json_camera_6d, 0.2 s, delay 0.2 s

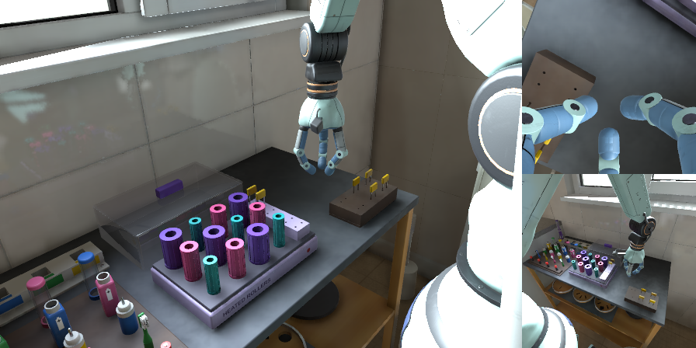R 126 -16 873, 4 92 39, -72 -24 65, 23, tips 0 -20 147, 17 10 146, -17 10 146. Base. Camera 1272, -5 -89 -46
{"arm": {"position": [0.126, -0.016, 0.873], "rotation": [-0.690, 0.307, -0.655, -0.722, -0.242, 0.647], "gripper": 0.023, "thumb": [0.000, -0.020, 0.147], "index": [0.017, 0.010, 0.146], "middle": [-0.017, 0.010, 0.146]}, "base": [0.000, 0.000, 0.000]}

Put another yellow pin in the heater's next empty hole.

{"arm": {"position": [0.203, -0.021, 0.912], "rotation": [-0.694, 0.350, -0.628, -0.717, -0.259, 0.647], "gripper": 0.023, "thumb": [0.000, -0.019, 0.146], "index": [0.017, 0.009, 0.146], "middle": [-0.017, 0.010, 0.146]}, "base": [0.000, 0.000, 0.000]}
